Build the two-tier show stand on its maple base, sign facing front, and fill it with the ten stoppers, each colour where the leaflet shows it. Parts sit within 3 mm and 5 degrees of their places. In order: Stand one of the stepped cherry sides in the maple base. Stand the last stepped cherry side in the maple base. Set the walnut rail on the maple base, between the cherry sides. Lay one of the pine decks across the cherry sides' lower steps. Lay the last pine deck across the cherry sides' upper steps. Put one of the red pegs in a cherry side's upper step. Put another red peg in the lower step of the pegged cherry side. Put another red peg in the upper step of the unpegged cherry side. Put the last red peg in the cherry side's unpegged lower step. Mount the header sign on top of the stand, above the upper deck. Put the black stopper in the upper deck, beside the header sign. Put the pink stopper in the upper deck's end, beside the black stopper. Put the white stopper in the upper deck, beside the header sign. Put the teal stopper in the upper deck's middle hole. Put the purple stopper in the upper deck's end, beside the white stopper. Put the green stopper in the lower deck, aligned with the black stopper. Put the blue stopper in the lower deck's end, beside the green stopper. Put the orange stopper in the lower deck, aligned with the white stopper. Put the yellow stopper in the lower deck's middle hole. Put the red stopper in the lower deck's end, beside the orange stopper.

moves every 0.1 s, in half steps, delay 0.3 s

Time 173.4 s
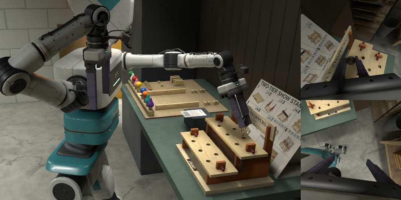C522 R462607511500600500484500401128e407575474 L595648553534587464428500430034e528607637

hold
hold
L500508502502500500500
L500518502504500499500
L500526500504500501500
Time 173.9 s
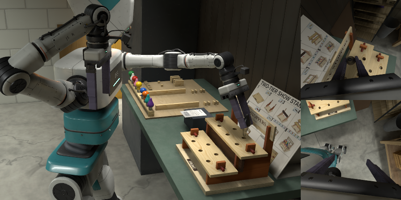C522 R462607512500600500484500401128e407575474 L596648554535586464429500430034e528607636

L500530498
L500526500
L500518502
L500512502
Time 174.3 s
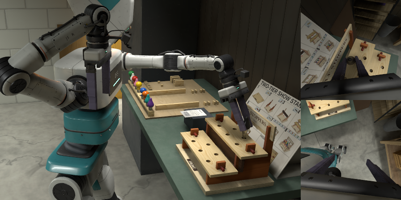C522 R462607512500600500484500401128e407575474 L596651554535587466429502430034e527608635

L500506500
L500502500
hold
hold
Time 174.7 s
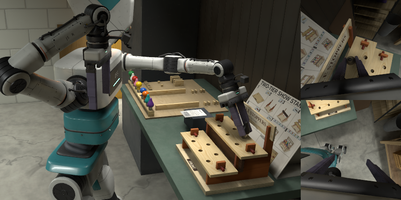C522 R462607512500600500484500401128e407575474 L596656554535587466429502430034e528611635

L500502500500500500516
hold
hold
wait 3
L493486506
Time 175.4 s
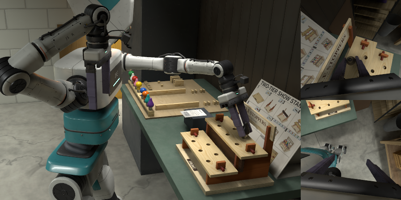C522 R462607512500600500484500401128e407575474 L596656554535587466429502430048e528611635

L483462516
L472452539502502501500e509472553
L463460568505504505500e511478573
L457478588508506506500e509494588
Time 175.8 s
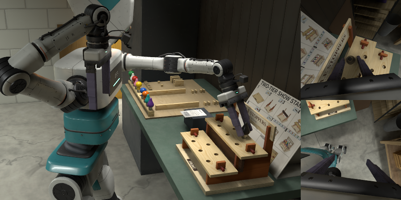C522 R462607511500600500484500401128e407575474 L595654555535587466429502430050e528611636

L455498597508508508500e504506594
L456508599511508510500e497506591
L454512599511508510500
L452512600510508508500
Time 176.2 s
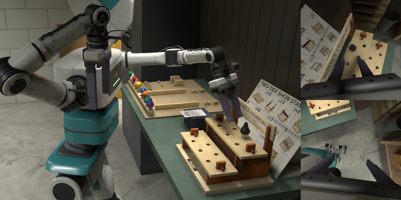C522 R462607512500600500484500401128e407575474 L586647570532590469426503433050e530607652

L452514600512508507500
L451514598512508507500
L451512598512508507500
L449512598512508505500
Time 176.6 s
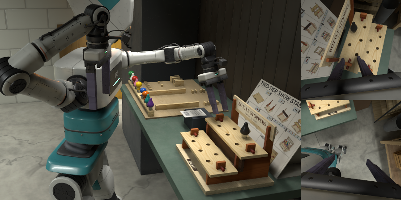C522 R462607512500600500484500401128e407575474 L576649592526593474422504437050e528609672

L447512597512508505500e464500572
L449512596512508507500e458500574
L449512596512508507500e456500566
L447514597512508505500
